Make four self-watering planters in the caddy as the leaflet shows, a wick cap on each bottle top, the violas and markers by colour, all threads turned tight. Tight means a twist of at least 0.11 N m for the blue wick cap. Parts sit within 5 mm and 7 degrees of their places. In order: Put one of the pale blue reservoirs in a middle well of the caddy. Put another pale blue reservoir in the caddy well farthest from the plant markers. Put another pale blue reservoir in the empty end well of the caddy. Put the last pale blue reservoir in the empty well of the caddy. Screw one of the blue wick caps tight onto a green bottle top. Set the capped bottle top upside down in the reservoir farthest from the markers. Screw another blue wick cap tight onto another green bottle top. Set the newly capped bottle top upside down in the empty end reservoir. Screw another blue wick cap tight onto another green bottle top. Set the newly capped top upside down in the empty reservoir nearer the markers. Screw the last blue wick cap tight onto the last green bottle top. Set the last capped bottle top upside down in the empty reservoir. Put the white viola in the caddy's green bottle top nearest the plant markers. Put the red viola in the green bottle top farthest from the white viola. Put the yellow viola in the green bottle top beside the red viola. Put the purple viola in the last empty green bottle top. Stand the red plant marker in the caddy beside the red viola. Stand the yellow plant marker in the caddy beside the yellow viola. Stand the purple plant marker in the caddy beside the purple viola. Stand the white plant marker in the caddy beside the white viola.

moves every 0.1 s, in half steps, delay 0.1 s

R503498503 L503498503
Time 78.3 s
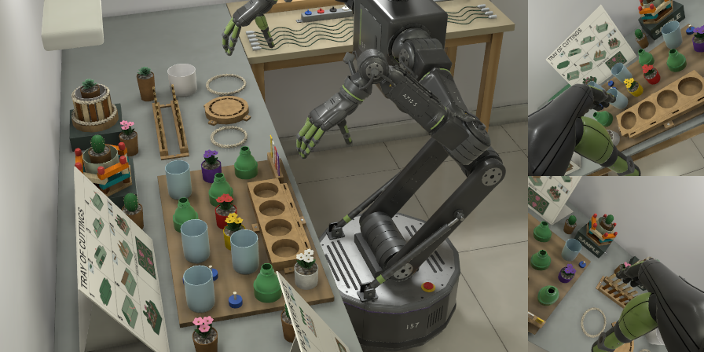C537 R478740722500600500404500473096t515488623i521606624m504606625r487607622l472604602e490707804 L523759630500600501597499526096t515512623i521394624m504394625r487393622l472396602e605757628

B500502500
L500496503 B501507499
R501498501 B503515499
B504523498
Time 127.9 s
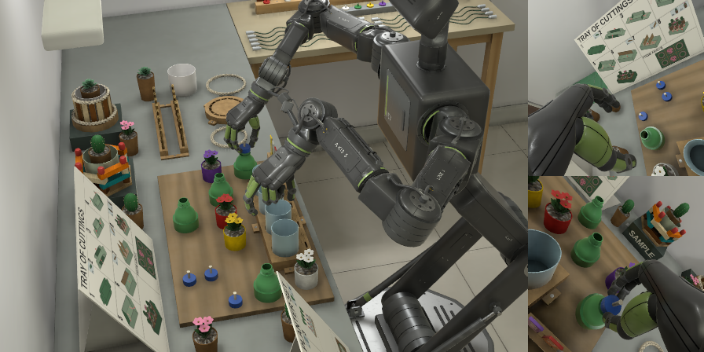C537 R471801695500600500411500455023t515527624i524565625m505565625r490543556l478542550e524743776 L492763582500600500589500545076t515499624i524408626m507408625r490460566l478461559e558736534

R504510501500520500500
R504510501500558498500
R502512500500586498500
R501510502500596498500
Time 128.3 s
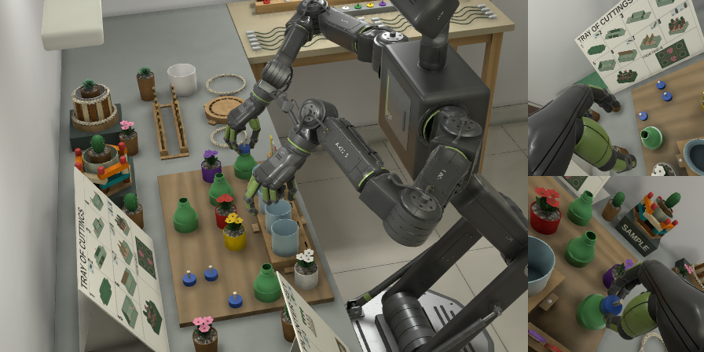C537 R471801694500600500404500473023t513527624i524565625m506566625r490543556l478542550e521743773 L492763582500600500589500545076t515499624i524408626m507408625r490460566l478461559e558736534

R501510502502596500500t504523493i499489497
R501510502502596500500
R503510503502596499500
R503510503502596499500
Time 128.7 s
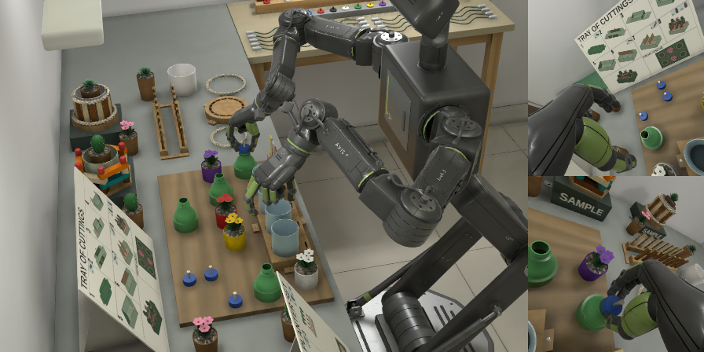C537 R470802694499600499409500542023t513527624i524564625m506565625r490543556l478542550e507746760 L492763582500600500589500545076t515499624i524408626m507408625r490460566l478461559e558736534

R503510503502594499500
R503510503502568500500
R503510503500530500500
R503508503
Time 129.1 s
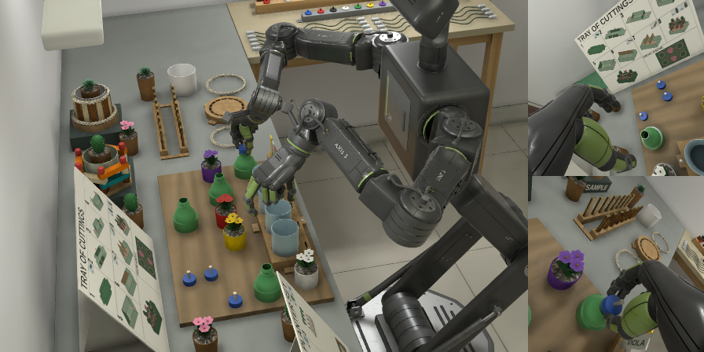C537 R470802695499600500452500588023t513527624i525564625m506565625r490543556l478542550e499749746 L492763582500600500589500545076t515499624i524408626m507408625r490460566l478461559e558736534

Rt505524492i497489497
Re497486495 Lt500502500i500497499m500498500
R501498502 L499494506502492500500t500505500i500494499m500494500
R501480502e498472500 L497490512504480501500i500495500
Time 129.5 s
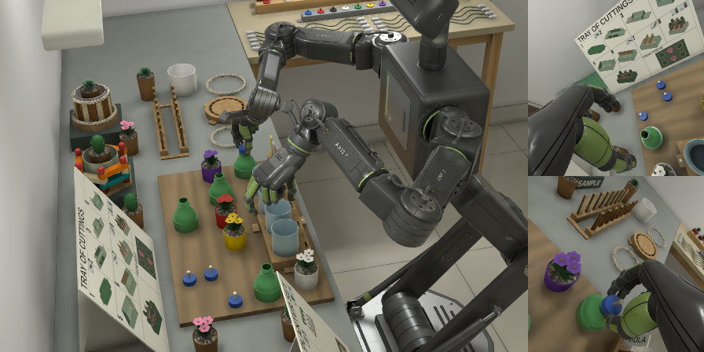C537 R471802695499600500454500589023t515527624i524565625m506565625r490543556l478542550e499747746 L492763582500600500589500545077t514499624i524408626m507408625r490460566l478461559e558736534

R502450500498496500500e501446502 L497484520512462501500e473470518
R501418496494488499500e509416506 L496478526520446501500m500499500e472450522
R504400484484478498500t501523493i498487496e521410522 L497472528533438498500e480436524
R507398473470468497500e530436536 L497470528544432497500e491440520
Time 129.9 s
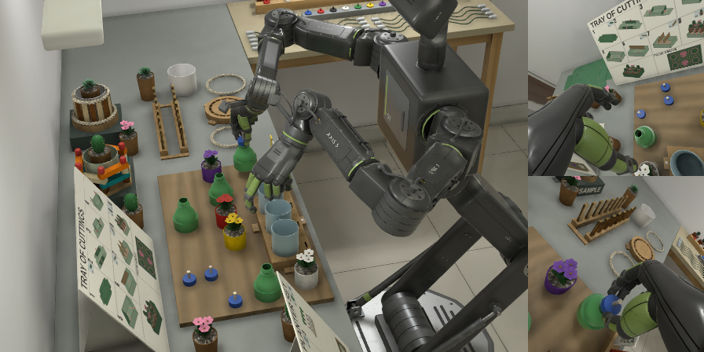C537 R470792694500600498451502587023t516527624i523566625m506565625r490543556l478542550e500735747 L490760586499600509574495567086t514504624i524403625m507402625r490460566l478461559e553730537

R508402459455462497500 L497470528551432492500e496454516
R507408448443460496500 L495474528557434487500e500472510
R509414440436462500500 L493476527558438482500e494492507
R507416438433464506500 L493478527559442478500e491506504
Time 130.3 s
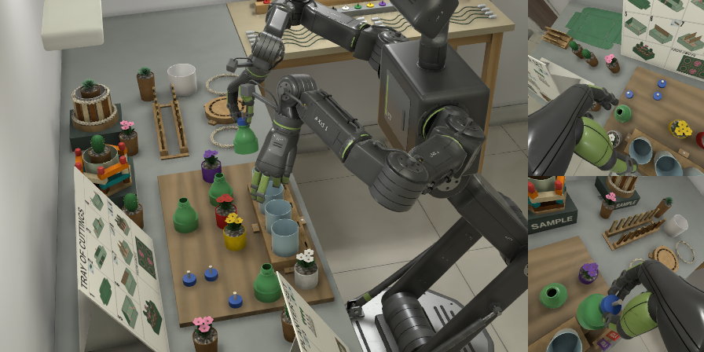C537 R472771684507594468430527566023t516527624i523565625m506565625r490543556l478542550e507726756 L489754593493590542532462587086t514504624i524403626m507402625r490460566l478461559e552720541

R510426435428464509500 L493482527563446470500
R511438431424468514500 L496488526565450465500
R510460428421472519500 L495492528564456460500
R512482427418476523500t500523492m500490496 L495498530565462456500
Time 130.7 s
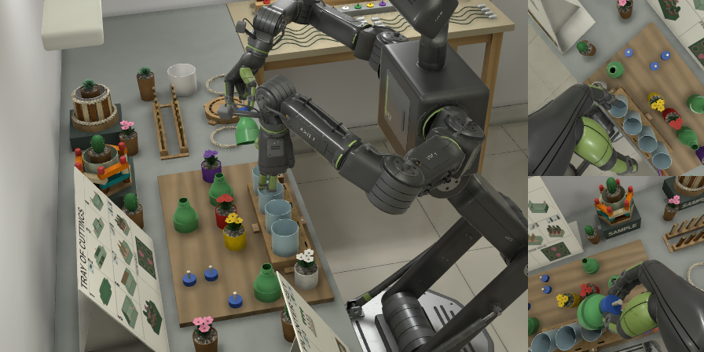C537 R474754668515567427414545524023t516527624i523565625m505565625r490543556l478542550e514732766 L487749601485565574485424563086t514504624i524403626m507402625r490460566l478461559e550723541

R511496431422482524500 L495502530563470456500
R512504437429488521500 L496504526561476455500
R512508445440492518500 L496506526558482457500
R513510458455494514500 L496506526556486456500
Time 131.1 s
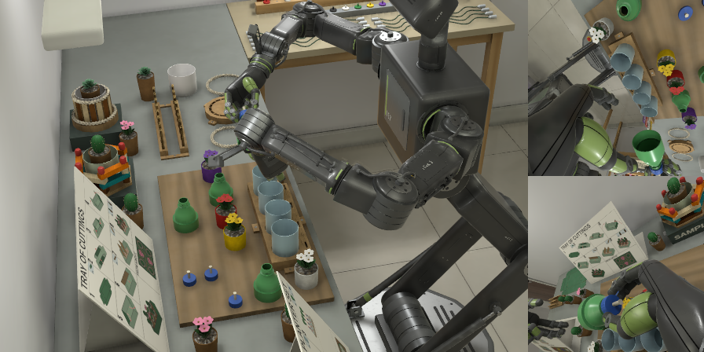C537 R476749652519521404406532488023t515527624i523565625m505565625r490543556l478542550e518746771 L486748608481531593445418517086t514504624i524403626m507402625r490460566l478461559e548733540

R511508474471496509500 L496506524549492463500
R507502489 L499504518535496474500
Re499504498 L501500511522498485500
L503498505
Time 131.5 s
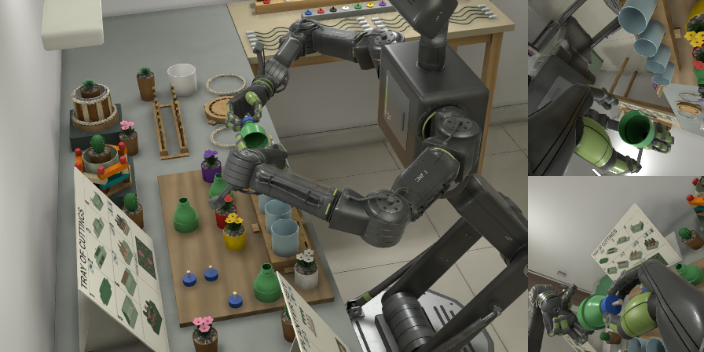C537 R477750646521501402404520479023t515527624i523565625m505565625r490543556l478542550e517757768 L484749613479504598424437486086t514504624i524403626m507402625r490460566l478461559e546743541

R502500500 L503498503502500499500
hold
hold
hold
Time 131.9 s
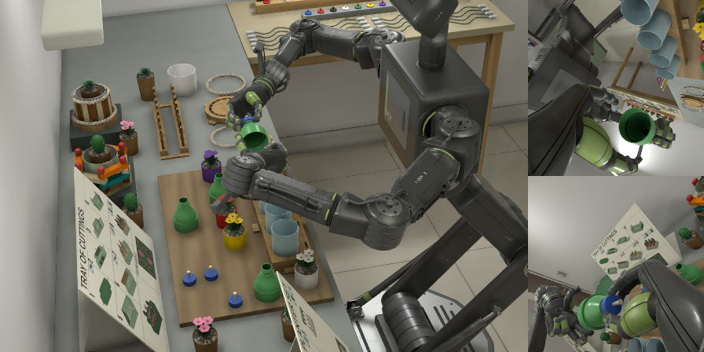C537 R477750646521501402404521479023t515527624i523565625m505565625r490543556l478542550e517756768 L484748613479500598422440483086t514504624i524403626m507402625r490460566l478461559e546744541

hold
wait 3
L500508510t501494500i500504500m500505500
Rt500523493i499487496 L496518524502502500500
L494520540504504501500i500504500m500505500
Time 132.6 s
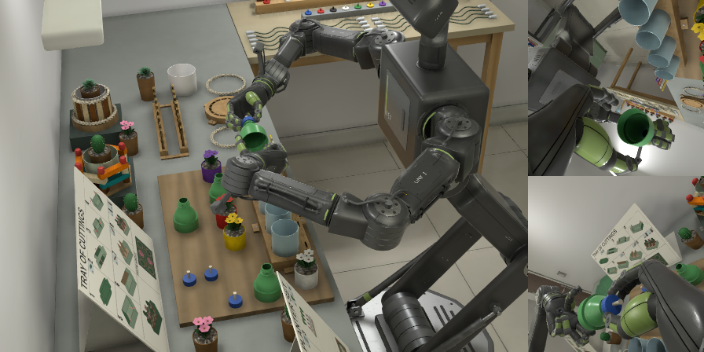C537 R477750646521501402404521479023t515527624i523565625m505565625r490543556l478542550e517756768 L484750615479500598422440483081t515501624i524405626m507404625r490460566l478461559e546744541

L492518548504502501500t500495500i500504500m500505500
L493508546t500494500i500504500m500505500
L495500536i500504500m500505500
L498498518t500495500i500504500m500505500
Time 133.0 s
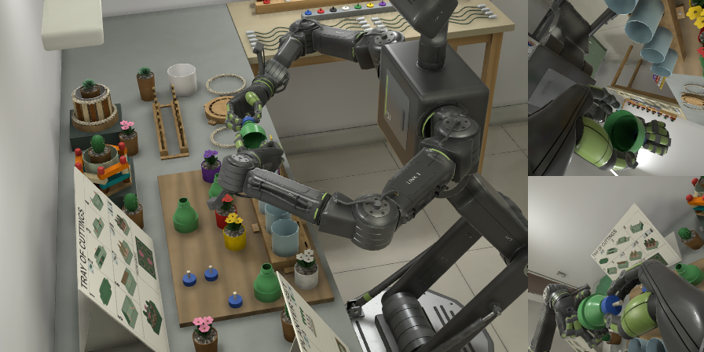C537 R477750646521501402404521479023t513527624i524564625m506566625r490543556l478542550e517756768 L482753624480497598422440483069t515494624i524410626m506411625r490460566l478461559e542747544

L501498504t500495500i500504500m500505500
Rt504524492 Lt500495500i500504500m500505500
Lt500501500i500504500m500500501
Lt500501500i500504500
Li500505500m500499500
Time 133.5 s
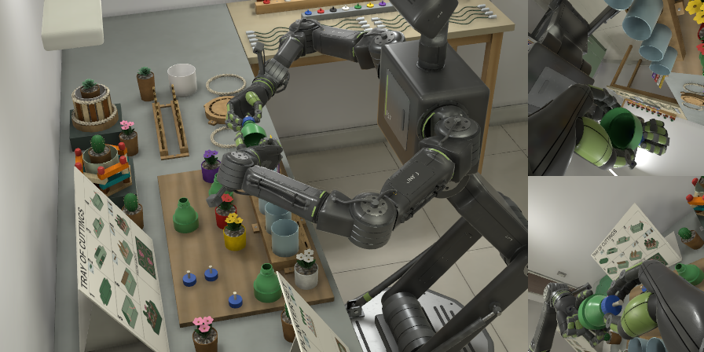C537 R477750646521501402404521479023t513527624i524564625m506566625r490543556l478542550e517756768 L482753626480497598422440483061t515491624i524415626m506415625r490460566l478461559e541747545

Lt500498500i500499500m500501499
Lt500491500i500501500m500504499r500500499
Lt500485499i499504500m500507499r500500497l501500497
Lt500483499i499508500m500508499
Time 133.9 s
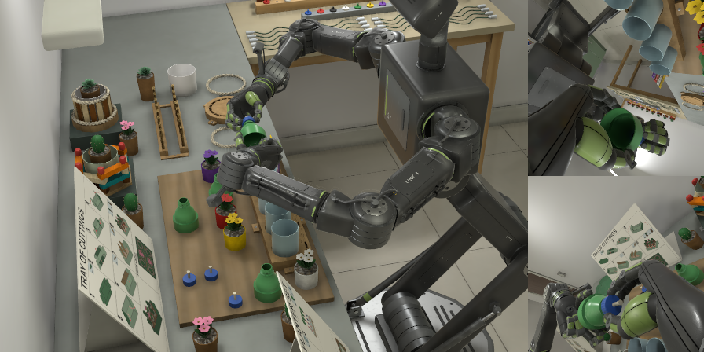C537 R477750646521501402404521479023t514527624i524564625m506566625r490543556l478542550e517756768 L482753626480497598422440483061t515492624i524416626m506415625r490460566l478461559e541747545

Lr500500497
Lt501484499i500509499m500509499r500500497l501499498
R502498500501502494500 L502498500499500506500m500509499l501499498
R502498499506502467500t504523493i497488496 L504496501492500533500r500500497l500499498
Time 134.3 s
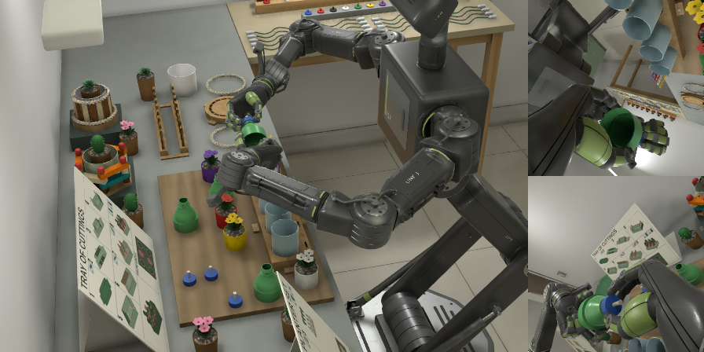C537 R477750646521501402404521479023t514527624i524564625m506566625r490543556l478542550e517756768 L482753626480497598422440482057t515489624i524417626m506416625r490460562l479461556e541747545

R500500498514502437500 L504494501482498564500t500484498r500500497l500500498
R500500498518502422500 L504492501478496579500
R500502498520500412500e475454477 L504494501476498587500t500483498r500499497l500499498e543482468
R500502498521500406500 L504494501477500593500
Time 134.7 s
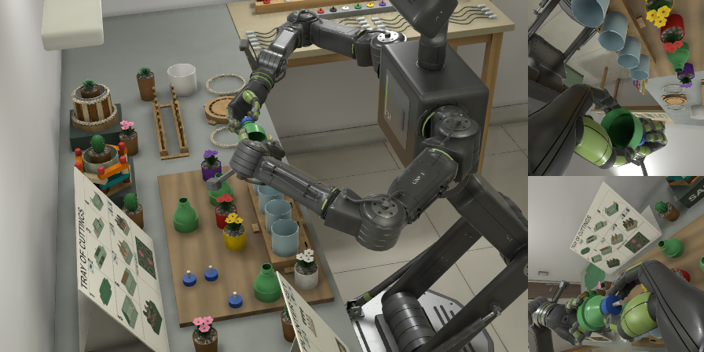C537 R477751646520500402420558484023t514527624i523565625m506565625r490543556l478542550e514748767 L482753626479499598452413489056t516489624i524418625m507417625r490460559l479460553e546745541

R502500499522500404500 L504494501476500597500
R502500499522500403500 L502494500476498597500r500499499l500499499
R502500499523500401500 L502496500478498597500
R502500499522500403500t504524492m500489497 L502496500478500597500
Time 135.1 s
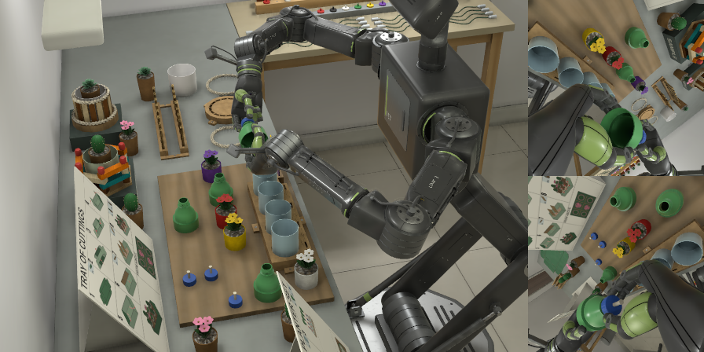C537 R477751646520500402479598496023t514527624i523565625m506565625r490543556l478542550e508743760 L482752626479500598522403505056t516489624i524418625m507417625r490459557l478459552e557745534

R502500499521500406500e465496444 L502496499477500593500t500484498r499499499
R500502498520500410500 L504496501478498589500
R500500498519500414500 L503496503479498585500e526548494
R502502499518500420500 L505498503480500580500
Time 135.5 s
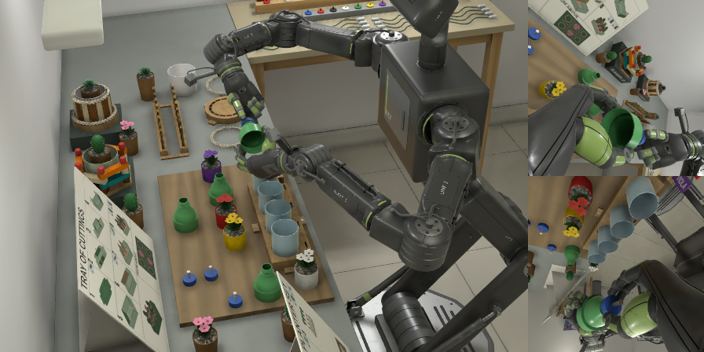C537 R477751646520500402548587510023t515527624i523565625m506565626r490543556l478542550e501742749 L482752626479500598580443517056t516489624i524418625m507417625r490458556l478458551e566750530

R502500499513500448500 L505498503489500553500
R502500499505500479500 L503498503497500522500
hold
hold
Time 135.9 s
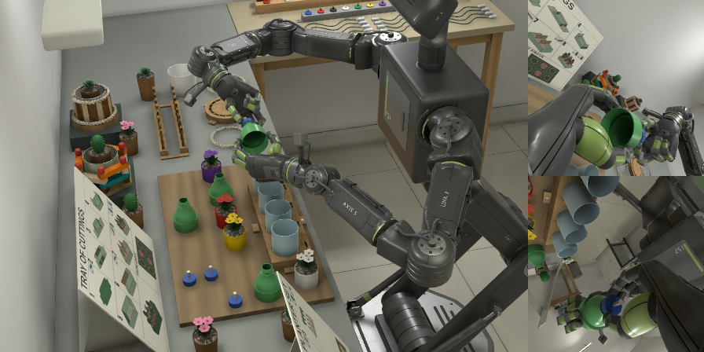C537 R477751645521501402579559517023t515527624i523565625m505565626r490543556l478542550e498744743 L482752626479499598596480521056t516488624i524418625m507417625r489458556l478458551e569760531

L500498502t500487499i499507500m500507499
R500500500 L500498500t500495500i500503500m500503500
Lt500501500i500499500m500499500
L501498496t500503500i500497500m500497500
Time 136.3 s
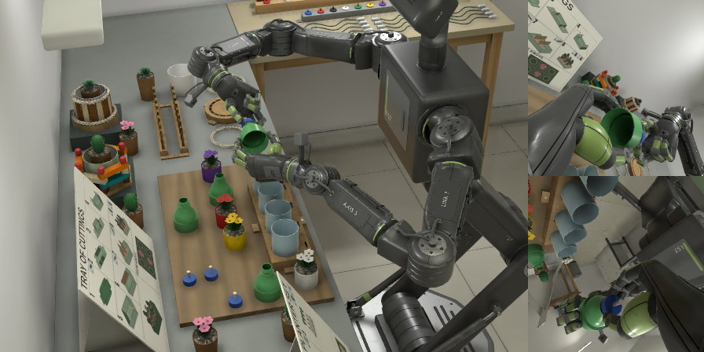C537 R477751645521500402579559517023t515527624i523565625m505565626r490543556l478542550e498745743 L482752626479499598596481521057t516489624i524417625m507416625r489458556l478458551e569760531

L507498479t500504500i500495500m500495500
R502498500499500506500e500492502 L512498462501500496500t500514500i500486500m500486500r500500503l501502502
R502498500492500533500e504486516 L508496469507500473500t500515500i500487500m500485500r500501504l500501503
R502498500486500563500 L501496486514500446500t500511500m500491500r501503504l501502506
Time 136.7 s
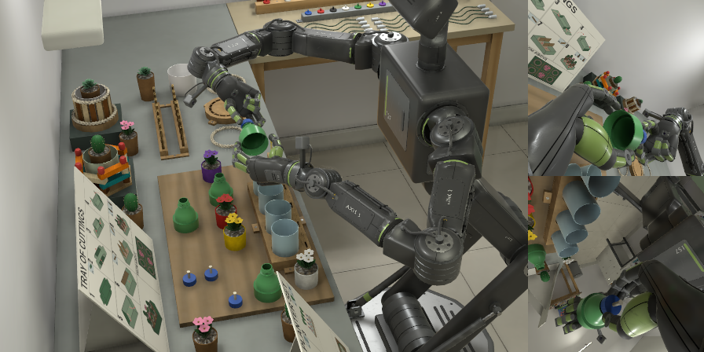C537 R477751645521500402578561517023t516527624i523565625m505565626r490543556l478542550e498744743 L483752622479499598596479521069t515495625i524411626m507410626r489458557l478458552e573756529

R501496502482500578500 L500498500516500430500t500503500m500498500r500501505l500500504
R501498504480500588500 L501500504518500420500r500500504l500500502
R501498504478498596500 L501498504522502413500r500500504l500500502
R501498502479498600500t501523493 L503496505522502411500r500500502
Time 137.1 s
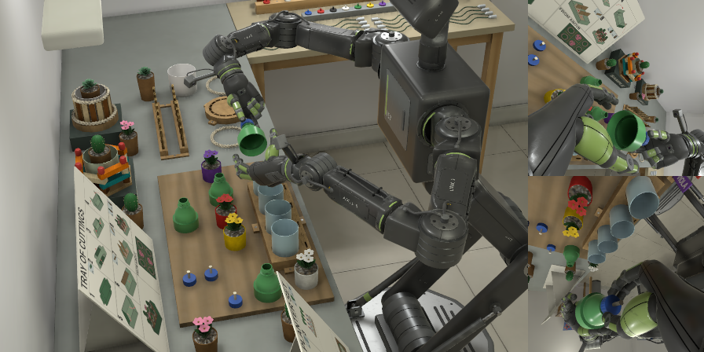C537 R477751645521500402533594507023t516527624i523565625m505565626r490543556l478542550e502742751 L483752620478499598574434516089t515505625i524402625m507401626r490459563l478460557e571744528

R502496500479500600500e532504551 L503496503522502413500r500500502
R502498500478500597500 L503498503522502413500m500501500l501500501
R501498502478500596500 L503498503522502413500
R501498502479500592500 L501500502519500416500
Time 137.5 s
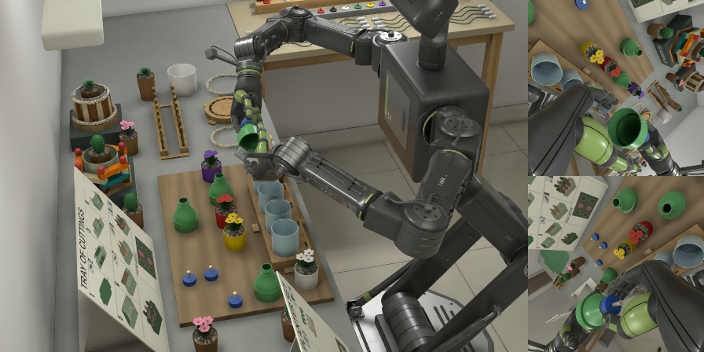C537 R477751645521501402459591492023t516527624i523565625m505565626r490543556l478542550e509744762 L483752620479499598516401502089t515505625i524402625m507401626r490459565l478460558e561741532

R504498501480500590500 L501500502518500420500l500501501
R504498499481500584500 L504500501518502426500e459496525
R504498499482498580500 L504500501518502430500
R504498501486500554500 L502498500512500452500
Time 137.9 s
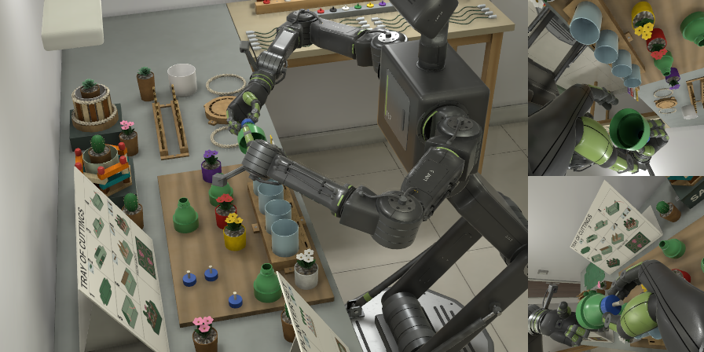C537 R477751645521501402412543482023t516527624i523565625m505565626r490543556l478542550e515750768 L484752620479499598456411490088t515505625i524402625m507402626r490459566l479461559e551740538

R501498502494500523500 L502498500505500481500
hold
R502496500 L504498501
L502498500
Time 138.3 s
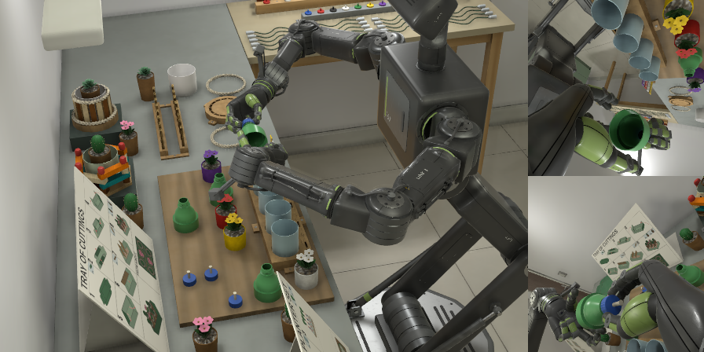C537 R477751645521501402404519479023t516527624i523565625m505565626r490543556l478542550e516757768 L483752620479500598437424486088t515505625i524402625m507402626r490459566l478461560e547740540

Rt500523492m501489495
hold
L500500502t500496500i500505500m500504500
L497502505500502500500
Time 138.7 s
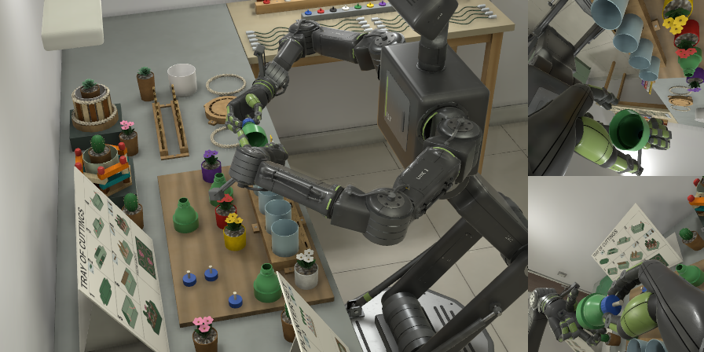C537 R477751646521501402404519479023t515526624i523565625m507565626r490543556l478542550e516757768 L483752620479499598437423486088t515505625i524402625m507402626r490459566l478461560e547740540

L493504513i500505500m500504500
L491502527500502500500t499497500i500505500m500504500
L494500532t499497500i500505500m500504500
R502498500 L499498520t500497500i500505500m500505500
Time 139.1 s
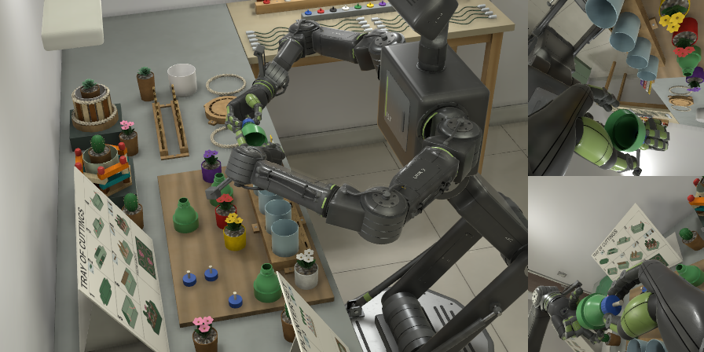C537 R477751645521501402404519479024t514526624i523565625m507565625r490543556l478542550e516757768 L482753623480499598437423487078t515501625i524408625m507406626r490459566l478461560e545741542

Lt500497500i500505500m500505500
Rt503523493 Lt500497500i500505500m500505500
L502498499t500497500i500505500m500505500
Li500505500m500505500
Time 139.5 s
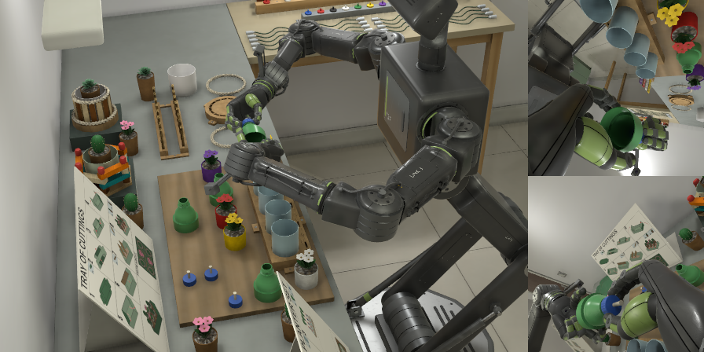C537 R477751646521501402404519479024t514526624i523565625m507565625r490543556l478542550e516757768 L481753626480499598437423487068t515497625i524414625m507412626r490459566l478461560e543741543

Lt500497500i500505500m500505500
Li500505500m500505500
R502498500501500496500 L502498500496500517500t500502500i500499500m500505500
R500498498504500484500 L504498501487498559500t500497500i500502500m500502499
